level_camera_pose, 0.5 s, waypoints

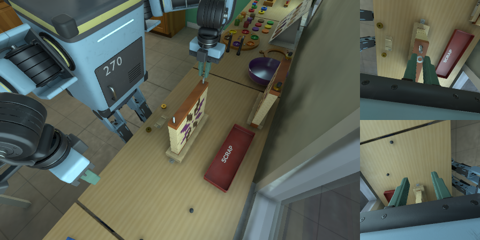R -234 391 126, 1 100 1, -86 0 52, 46. L 84 413 520, 0 100 0, 86 0 -51, 14. Base. Camera 733, -2 81 58, 100 2 0
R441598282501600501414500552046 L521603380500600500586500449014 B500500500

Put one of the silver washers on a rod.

R442598282 L522606383500600500586500449000
